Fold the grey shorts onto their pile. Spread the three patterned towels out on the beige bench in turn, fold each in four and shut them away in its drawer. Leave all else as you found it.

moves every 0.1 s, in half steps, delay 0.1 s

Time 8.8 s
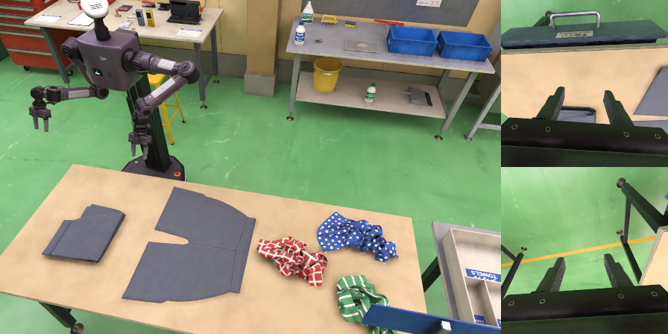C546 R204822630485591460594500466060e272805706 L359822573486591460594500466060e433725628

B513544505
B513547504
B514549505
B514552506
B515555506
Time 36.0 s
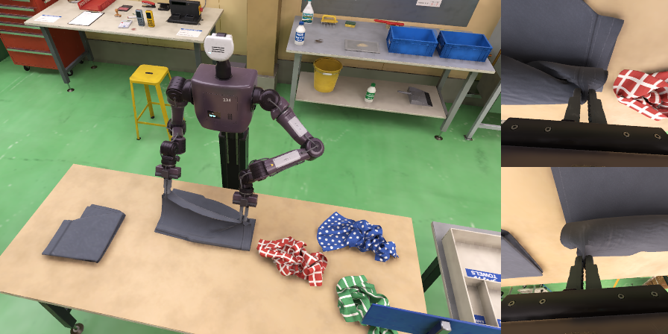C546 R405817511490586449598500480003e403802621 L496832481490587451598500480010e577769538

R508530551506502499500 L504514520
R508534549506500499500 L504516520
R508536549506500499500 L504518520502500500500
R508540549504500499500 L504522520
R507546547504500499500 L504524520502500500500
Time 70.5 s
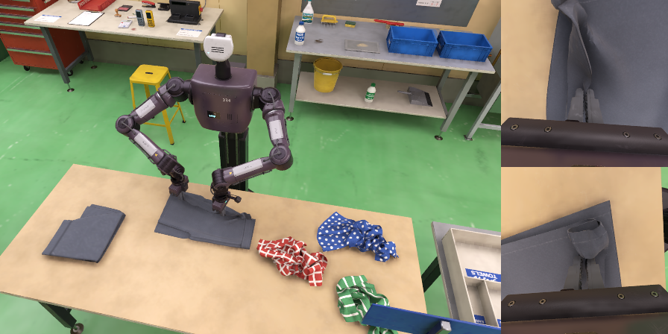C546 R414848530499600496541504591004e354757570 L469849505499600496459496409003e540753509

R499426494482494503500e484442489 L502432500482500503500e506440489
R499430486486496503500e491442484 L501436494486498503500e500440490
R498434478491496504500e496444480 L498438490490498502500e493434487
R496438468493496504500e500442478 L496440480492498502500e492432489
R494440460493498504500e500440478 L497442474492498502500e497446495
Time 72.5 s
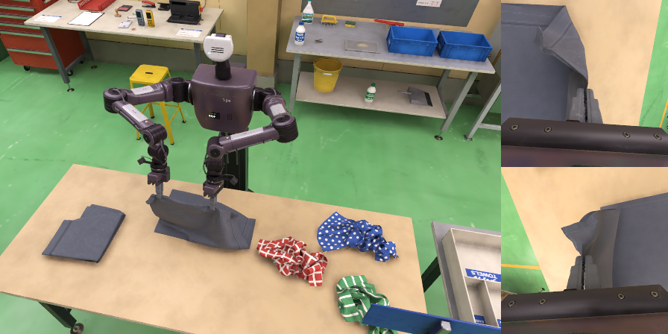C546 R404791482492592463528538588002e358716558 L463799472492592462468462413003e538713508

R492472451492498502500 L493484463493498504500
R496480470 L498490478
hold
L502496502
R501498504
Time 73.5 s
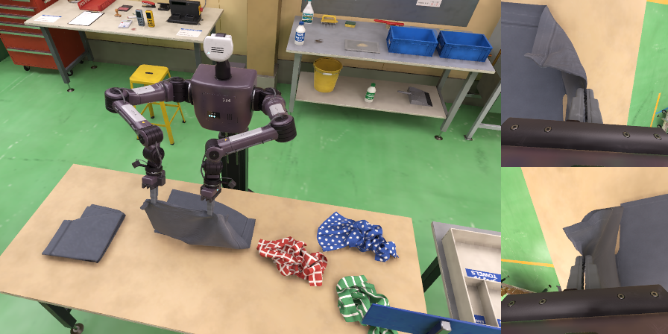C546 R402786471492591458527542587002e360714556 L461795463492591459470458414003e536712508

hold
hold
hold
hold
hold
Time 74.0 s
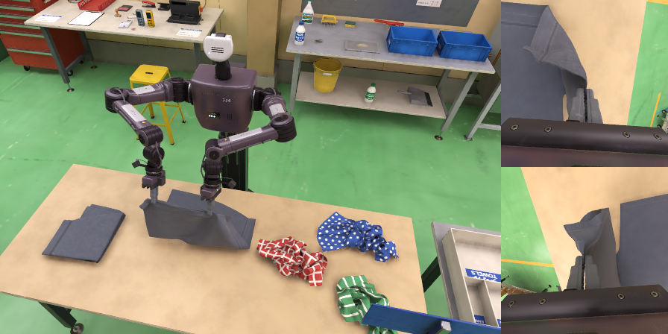C546 R402785471492591458527542587002e360714556 L461795463492591459470458414003e536712508

hold
hold
hold
hold
hold
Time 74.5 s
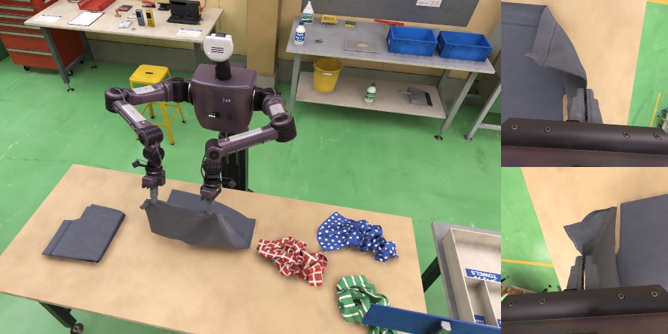C546 R402785471492591458527542587002e360714556 L461795463492591459470458414003e536712508

hold
hold
hold
hold
hold
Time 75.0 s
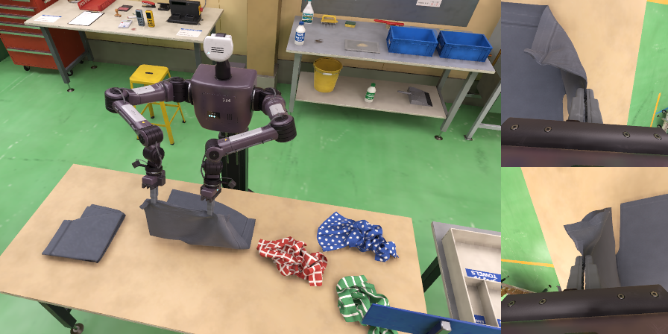C546 R402785471492591458527542587002e360714556 L461795463492591459470458414003e536712508

hold
hold
hold
hold
hold
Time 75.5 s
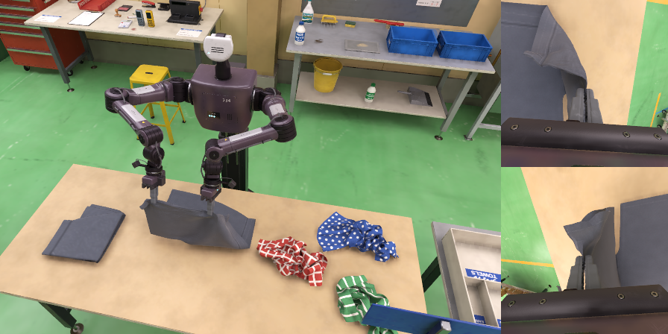C546 R402785471492591458527542587002e360714556 L461795463492591459470458414003e536712508

hold
hold
hold
hold
hold
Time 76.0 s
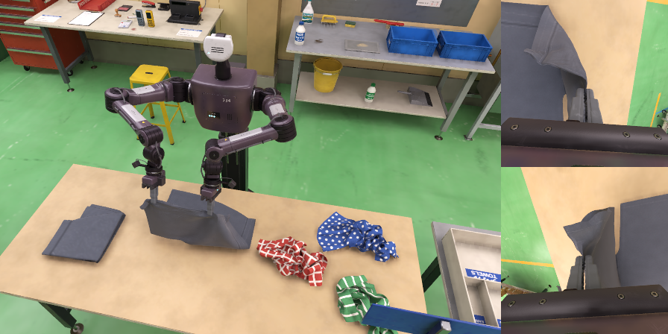C546 R402785471492591458527542587002e360714556 L461795463492591459470458414003e536712508

hold
hold
hold
hold
R516504501 L517512503500492490500
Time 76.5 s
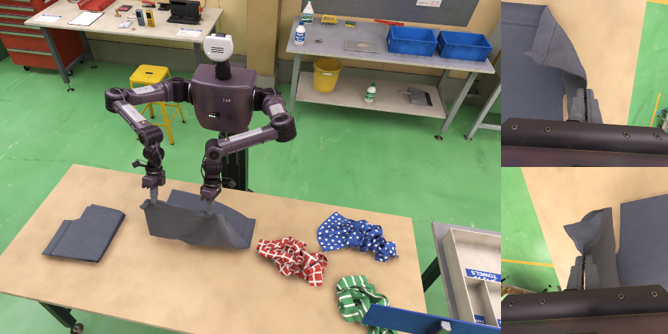C546 R402785471492591458527542587002e360714556 L461795463492591459470458414003e536712508

R531510500500498502500 L533524502500484480500e455498497
R536512499500496502500 L537528501499482476500e445492499
R535512499500496502500 L537526501497482476500e441488501
R535512499 L537526503497482476500e438490504
R535512499500496502500 L540526504499482476500e436494507
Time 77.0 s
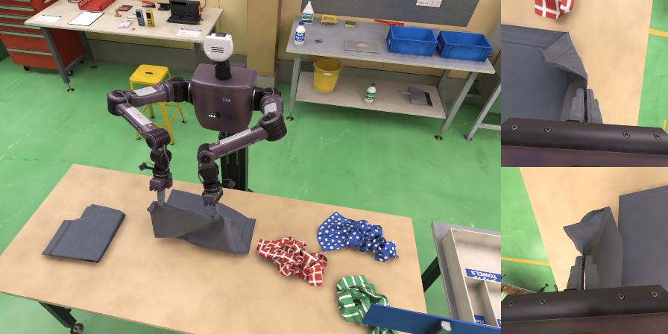C546 R411789470491591459524542588002e365714550 L470803463517589459476463410003e523710508

R536512499 L539524502499482476500e434498509
R535510499 L535522503498482478500e438506508
R520504500498498500500 L523514502499488486500e460508506
R507500503
hold
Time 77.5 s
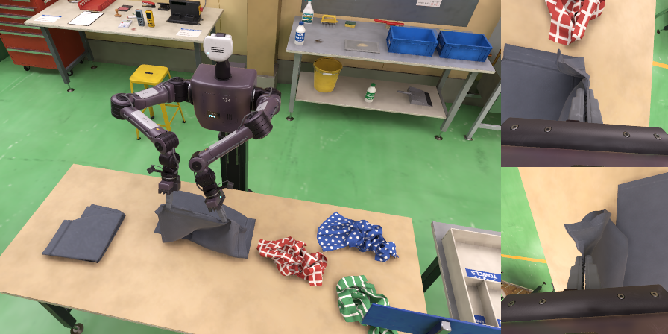C546 R417792470492591458522542588002e369715546 L477808463535585461482466408003e512710510

hold
hold
hold
hold
hold
hold
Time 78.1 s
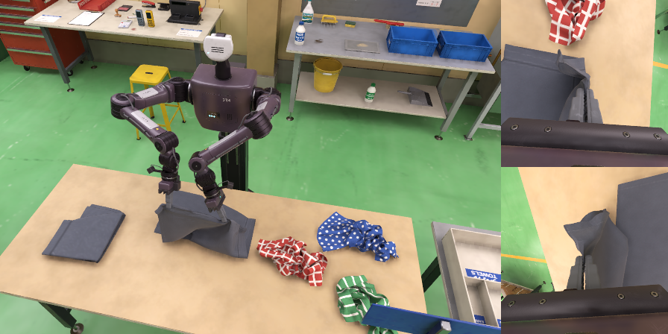C546 R417792470492591458522542588002e368715547 L477808463535585461481466408003e511710510

hold
R504498520 L509508523498502500500
R507502537498500502500 L514518542496502503500
R509504543496500503500 L516522550495502503500
R509506543496500501500 L516522548495502503500
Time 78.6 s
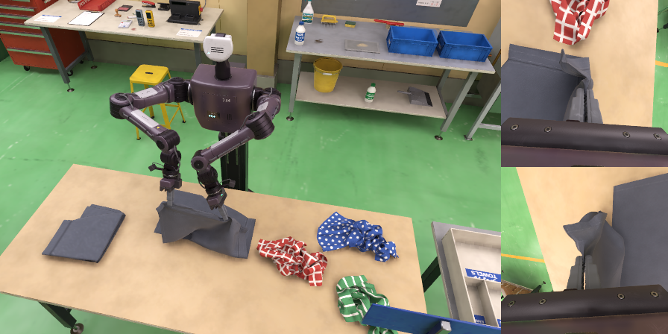C546 R418793476491590457521544587002e366715548 L478811470533585459480463409003e514710509

R507508544496500501500 L513522546496502503500
R504508542496500501500 L510522543496502503500
R504510542 L510520539496502501500e498506498
R502510542496502503500e493498507 L509520537496502501500e488498502
R502512542e497488507 L509520537498502502500e481490506
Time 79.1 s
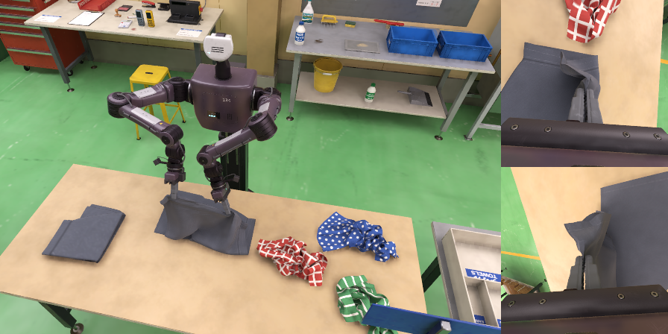C546 R420796486492589455521546586002e363717551 L480816480529584455479459411003e516711509

R503512544e498484509 L507518535498504502500e484496503
R501514545498502500500e496492509 L507518533e488506500
R500518543e493502507 L505520534500502500500
R498520541 L502520532498504500500
R496522544498500502500 L502518530498504500500
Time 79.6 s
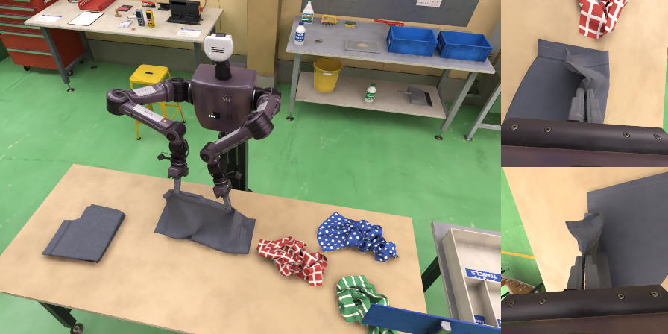C546 R420801498491588453522548585002e361715554 L480822490525584452476457413003e512711509

R497524545496502501500 L500516531498502500500
R499526545 L498516529498502502500
R497526545 L495516527498504502500
R498526541 L496514523
R499516527498500500500 L499508515500502500500
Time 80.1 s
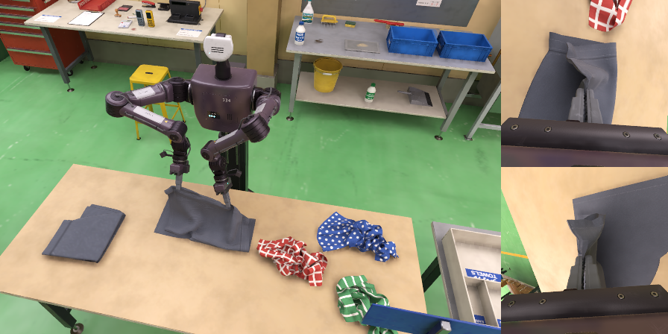C546 R419808510491587451523549584002e359720555 L478826497522584450474456414003e508715509

hold
L502500502
hold
R502498502
hold
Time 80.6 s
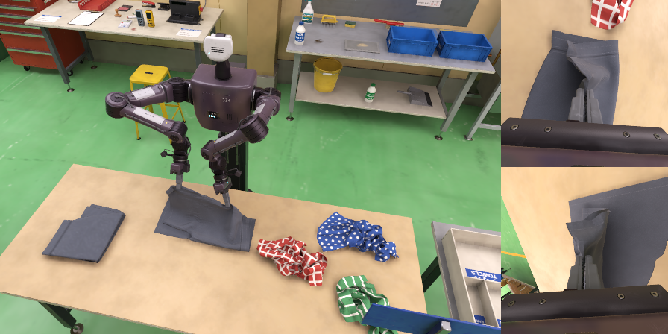C546 R419809511491587451523550584002e359720556 L478827498522584450474456414003e508715509

hold
hold
hold
hold
hold
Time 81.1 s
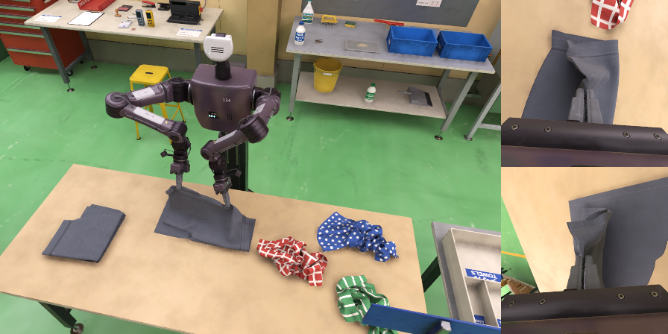C546 R419809511491587451523550584002e359720556 L478827498522584450474456414003e508715509

hold
hold
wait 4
R500516518 L499512515498502502500
R499532535502502502500e501514496 L496522529499506504500
R498538541e501518496 L492526534501508506500
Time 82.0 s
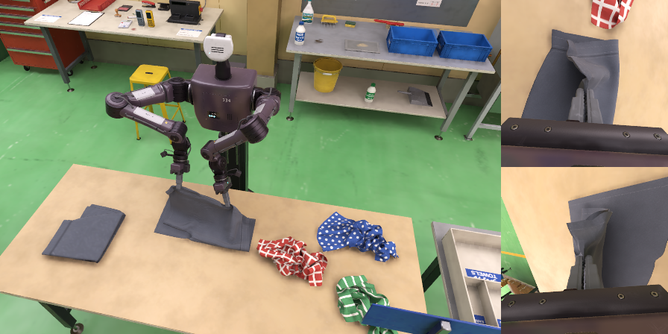C546 R419811512491587451522550584002e358721556 L478828499521584450474456414003e507716509

R500538539502500500500e494524501 L492526532501508506500
R500538539e491528506 L494526530499508506500
R499538537e493526504 L496524529499510506500
R499538537502502500500e497526505 L495524527502510508500
R501538536e493526505 L495524525502508508500
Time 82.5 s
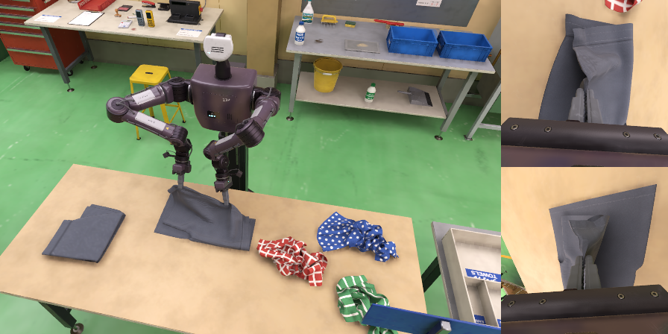C546 R418823523490588453523548584002e358729556 L475836508511585449469454417003e504722509

R501540535e490528510 L497524525499508506500
R500540533502500498500e486530523 L497522525499508506500
R500540533e480538533 L496522523501508506500e509526494
R500538533e479540537 L496522521501508506500e523536491
R500538531e481532538 L498522521501508506500e523532491
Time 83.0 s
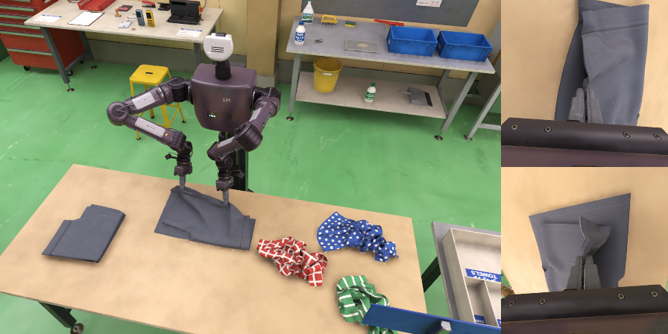C546 R417835532491588454525547585002e354739562 L474843514502586449465453419003e504730509

R502540530e484524532 L500522520501508506500e521530494
R502540532500502498500e492516522 L498522521501508506500e524528495
R502540530e497508507 L498520519502506508500e522524498
R499540527e506502491 L500520518502508508500e522520498
R501536524e515502475 L499518516501508506500e522518496
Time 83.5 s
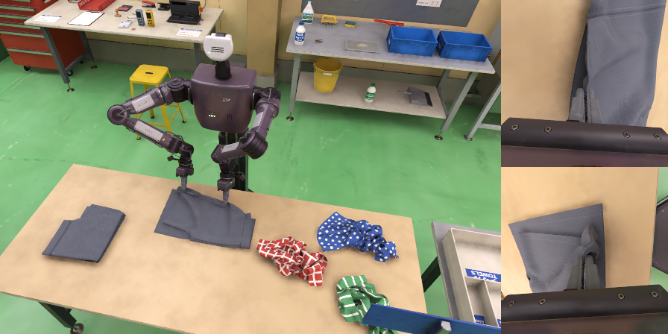C546 R417845540491589454526546585002e351743567 L473848518494587450463452421003e508736508

R501520516498500500500e512502479 L502510510e514512497
R501506506e507502493
Re500502502
hold
hold
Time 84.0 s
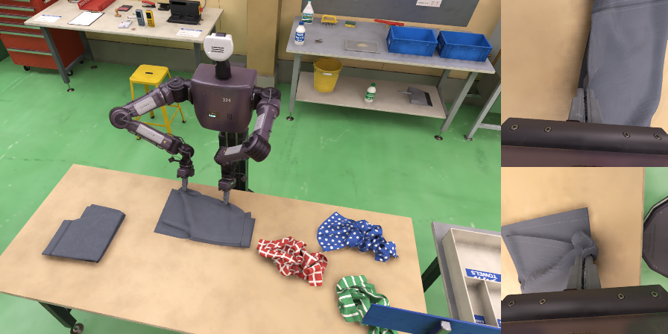C546 R417850543491588454526547584002e354743563 L473851520490587451461452422003e511739507

hold
R493500504e485504527 L502500502e508504498
R483498505e472506552 L502502502e516510499
R478498504e472502554 L500502502e518512498
R476498505e479498547 Le518514498
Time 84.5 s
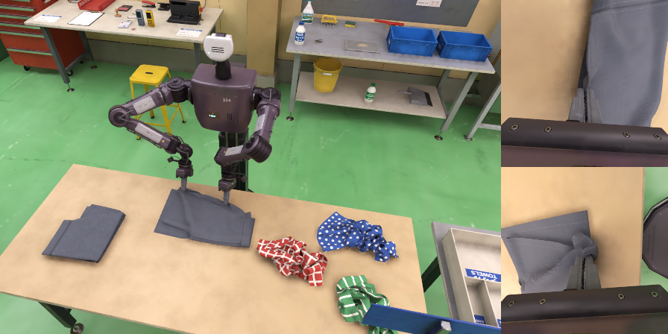C546 R414850543491588454526547585002e350744571 L473851520490587451461452422003e513741507

R476498503e482496542 L502502502
R478496502e485496538 Le516512499
R484498503 L506502499
hold
R495500505
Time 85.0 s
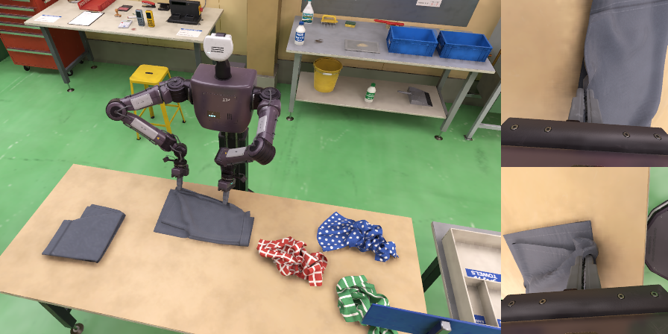C546 R410850543492588453526547584002e347743578 L472852521489587452461452422003e516744507

hold
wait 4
R501502504500502502510 L508500498500500498510
R505504503500502502511e501512504 L508500498500500498511
R507504503e498514511
R505502503500502502520e500514510 L506500499498498498519
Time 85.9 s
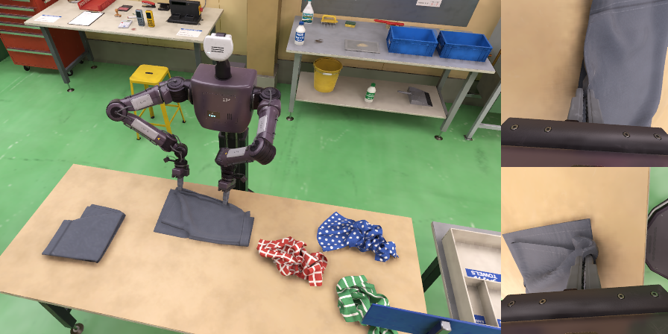C546 R411850543492588454526547584002e347745579 L473852520490587452461452422014e517743507

R505498505502500502500e498510513 L503498504500498500500e506508501
R504494509502500502518e496506519 L502494508502500500508e518510498
R504490511502500500500e494502524 L506492511504500499500e520508500
R505488515504500499509e494500524 L507490513502500500509e518508498
R505486513e493500526 L505488513502500500500e512504498
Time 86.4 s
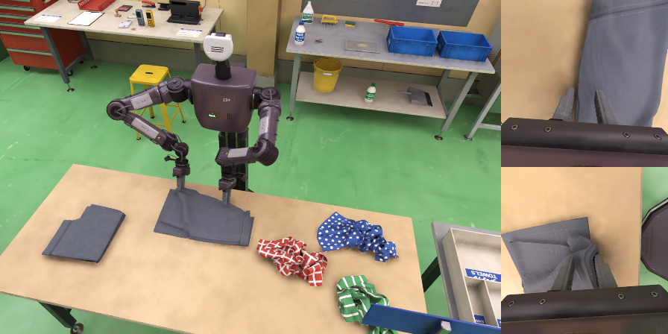C546 R411849544491589456526545585038e346746583 L473851522490588453461453421038e520745507

R502484510502500500500e493498528 L506486509504498499503
R499484506504500499500 L507484503507490503500
R496484503506500499500 L508482500507480507500
R492482502508500498500 L514480497510474508500
R484480503508500498504 L519476494510474508505
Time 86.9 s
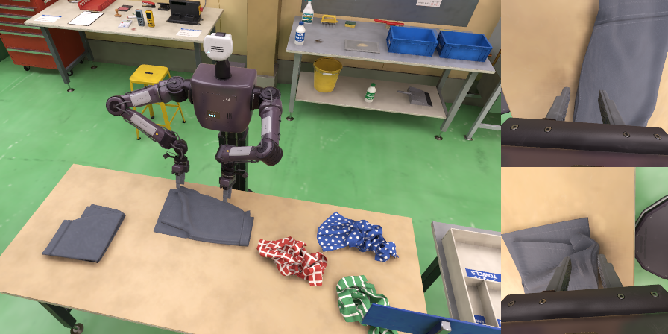C546 R411845546492591459527541587040e344745589 L475847523492590457471457415043e524745507

R478478504506500499500 L523472493510474508500
R476478503506500499505 L527470493510474508503
R475476499508500498500 L530470488508474509500
R473476499508500500507 L532470486508474509503
R471476500508500500500 L536470485510474508500
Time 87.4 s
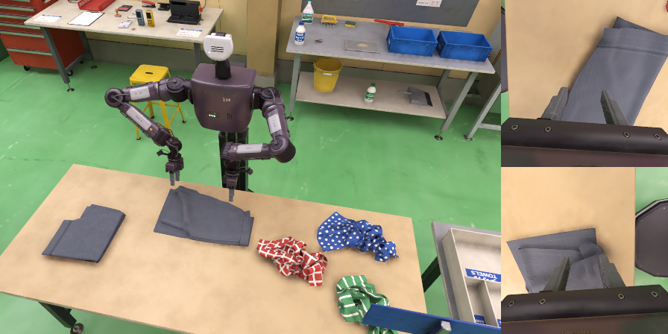C546 R403838546493594467527534590047e342739597 L482838520495593464500464407054e541739507

R471478500508500498500 L536472485510474510503
R471480498506500499500 L536474485510474508500e566474515
R473480497506500499500 L536476485510474508503e563474518
R475482497506500499500 L534480485510476508500
R477486496506500499503 L533486483510474508500
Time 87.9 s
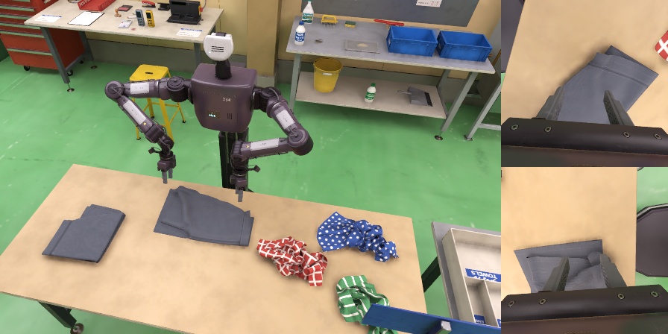C546 R396833545495596472527528592047e342736603 L491832515495596472523474406060e555733511

R476488494506500501500 L533488483509472506500
R478490494506500501500 L533490483509472502500
R478490492506500499500 L531490480507470503500
R478490494 L530492478507470503503
R478490494504500499500 L532492477507470503500
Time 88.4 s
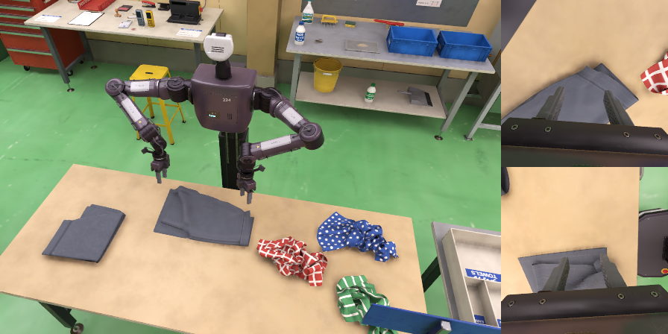C546 R389830543496597478527522594050e342734607 L500829509498598479552484416060e569731518

R478490494506502499500 L534492477507470503504
R478490492506500499500 L533494473507470503500
R478490490504500499500 L533494471509470502505e516492511
R480492492504500499500 L533492471509470502500e512488508
R480492492504500499500 L533492469506472501500e512496510
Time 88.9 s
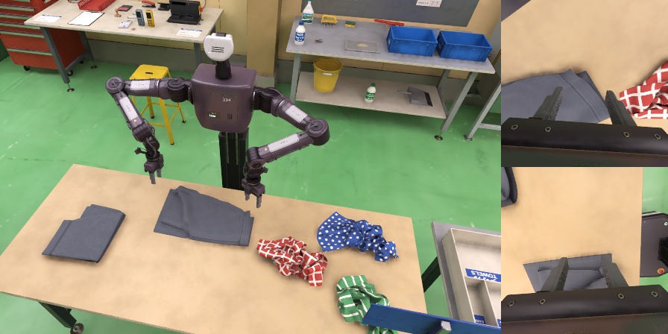C546 R383828540497598482528518594050e342733607 L508827502500599486572490432065e575730522

R478492490504500501500 L533494469506472501500e510500508
R478492490506500501500 L534496467507470503500e510500508
R480494490506500499500 L534496465507470503500e505498505
R479494488504500499500 L533496463507470503504
R478494490504500499500 L531496463507470503500
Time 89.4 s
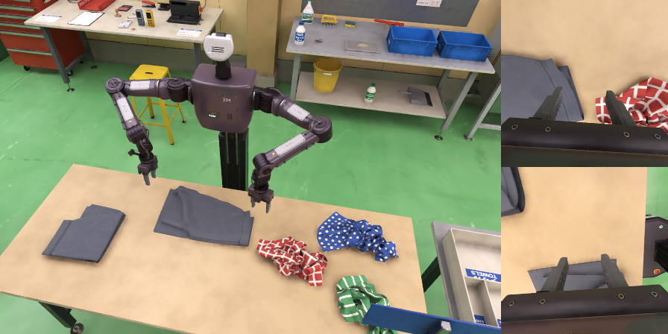C546 R376826537498599488528513595050e342733605 L518826491501600494590496457065e579729525

R480494490504500499500 L531496463507470503505
R479498488504500499500 L535498462507470503500
R481498487506500499500 L533498463507472503500
R489498494 L520498478504484501500
hold
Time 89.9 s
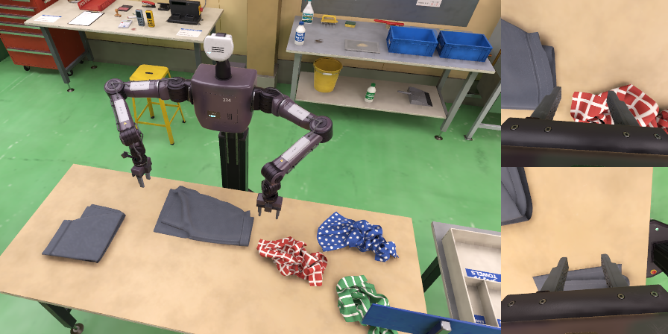C546 R371825533499600492528508596050e342733603 L526826482500600500598500480070e579729526

hold
hold
hold
hold
hold
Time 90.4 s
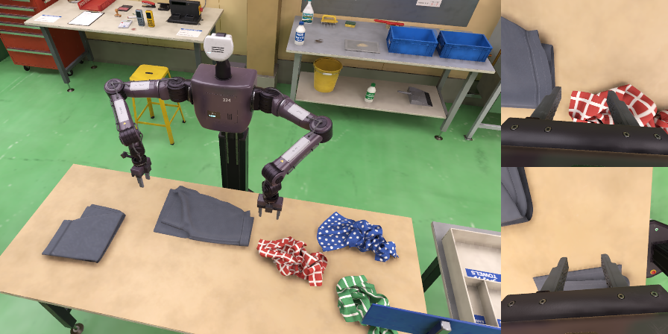C546 R371825534499600492528508596050e342733602 L526825482500600500598500480070e579729526

hold
R508502490500512500500 L488504502500498500500
R516504478502524500497 L478508500
R519504474502528500500 L473510499500498500500
R521506473502528498500 L473512499
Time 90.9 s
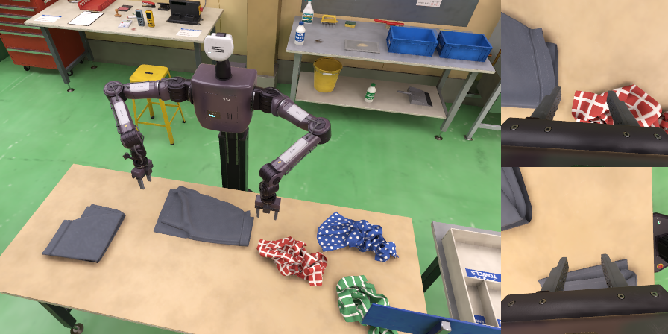C546 R374826529498600493542507591047e342734596 L522827481500600500598500481070e576730523

R522506475502528498500e505496452 L476510501500498500500
R520506478502526498500e507496454 L478508502500496500500
R518506478502526498500e508502458 L478510502
R518510478502528500497e510512457 L478512500500498500500
R520510476502528500500e510508457 L478510500
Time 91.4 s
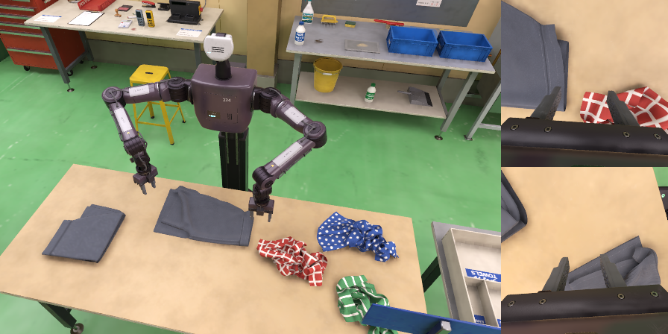C546 R378828523498600495562505578044e343734587 L516830481500600500599500484070e572731520

R520510476502528498500 L480510500498498500500
R518510476502526498500 L482512502498496500500
R518510478502526500500 L482512502
R518512478502528500500 L482510502500498502500
R518512478502528498497 L484512501500498502500
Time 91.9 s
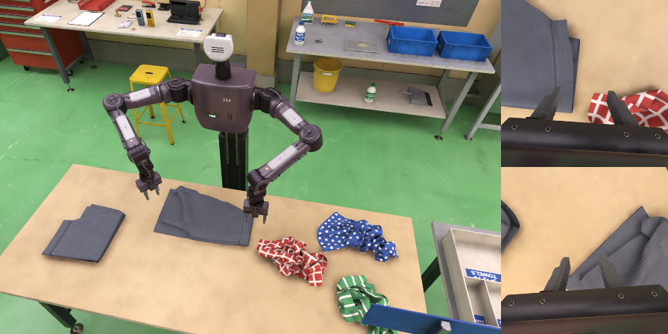C546 R384832515499600498582502557044e347737574 L510834481500600500599500486070e567734516

R518512478502526498500 L486512503500498500500
R518514478500526498500 L486512503500498500500e479500488
R518514478500528500496 L486512503500496500500e479500488
R516514478502528500500 L488512502e482508491
R516514478502526498500 L490512502
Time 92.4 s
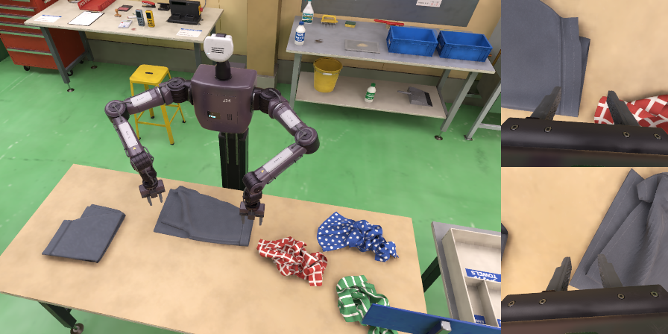C546 R388836509500600500594500535040e350739568 L506838481500600500599500489070e563734514

R518514476500526500500 L490512502
R516518478500528500500 L493516504
R516518477498526500500 L492514502
R514520479498526500500 L493514504
R515520481500526500500 L493514504
